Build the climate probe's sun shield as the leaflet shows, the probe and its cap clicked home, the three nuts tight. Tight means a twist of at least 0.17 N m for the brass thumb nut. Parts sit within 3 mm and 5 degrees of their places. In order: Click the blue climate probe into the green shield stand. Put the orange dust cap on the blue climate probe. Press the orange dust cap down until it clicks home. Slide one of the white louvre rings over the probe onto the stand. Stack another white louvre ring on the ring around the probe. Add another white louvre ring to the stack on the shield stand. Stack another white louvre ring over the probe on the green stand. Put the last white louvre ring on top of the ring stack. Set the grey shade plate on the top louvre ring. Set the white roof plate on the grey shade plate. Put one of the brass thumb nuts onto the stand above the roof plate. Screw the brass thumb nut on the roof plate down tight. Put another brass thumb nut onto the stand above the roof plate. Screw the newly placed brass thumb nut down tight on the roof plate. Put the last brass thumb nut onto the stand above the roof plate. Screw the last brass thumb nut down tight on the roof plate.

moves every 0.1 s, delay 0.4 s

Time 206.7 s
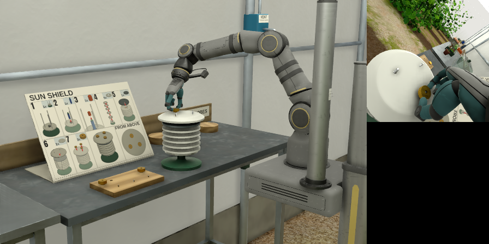C513 R492584656500600501459500409012t514521591i514555592m506536562e570530648

R503499503500568500500t501506499i501493498m500500497
R503499502500563501500m500500497
R502499501500556501500
R502500501500550501500m500500497
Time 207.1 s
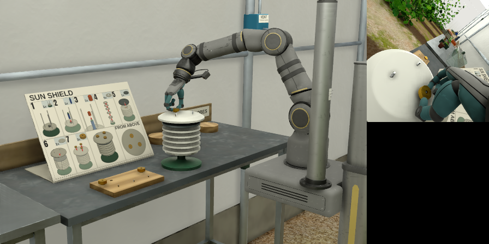C513 R493584656501600501413501452011t513522590i515554591m506537560e582520637

R501500500500548501500
R501500500500548502500
R501500500500549502500m500500498
R500500500501555501500
